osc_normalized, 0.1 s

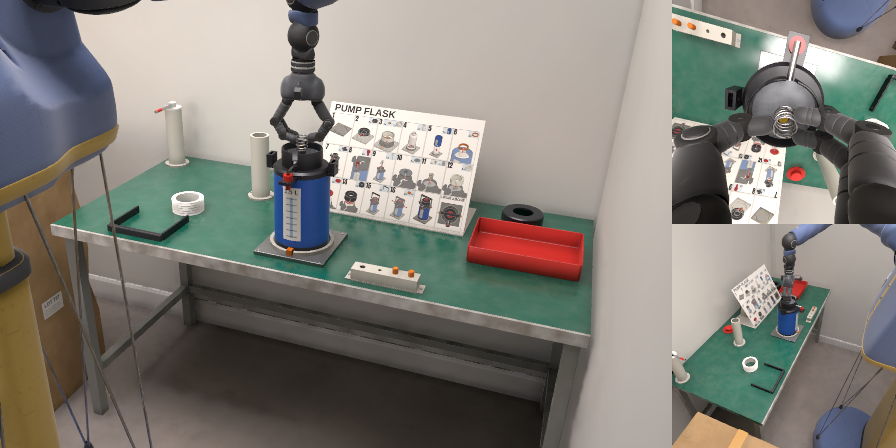R 672 -340 303, -1 1 -100, -17 98 1, 23, tips 0 -24 158, 15 21 160, -15 22 160. Base. Camera -838 -968 846, 85 30 -43, 34 -94 2

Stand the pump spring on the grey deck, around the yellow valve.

[0.003, 0.000, -0.022, -0.003, -0.007, 0.000, 0.90, 0.000, 0.000, 0.000, 0.000, 0.000, 0.000, 0.000, 0.000, 0.000, 0.000, 0.000, 0.000]
